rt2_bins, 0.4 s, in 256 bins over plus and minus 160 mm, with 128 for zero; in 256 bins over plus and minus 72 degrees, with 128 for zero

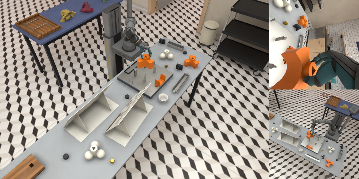R 495 -313 308, 40 -36 -85, 69 72 2, 39, tips 13 14 104, 19 65 105, 5 65 105. Base. Camera 1196 -1345 1334, -41 52 -75, 78 62 1

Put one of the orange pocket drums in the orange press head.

0 133 123 75 134 134 129 179 128 128 128 128 128 128 128 128 128 128 128 128
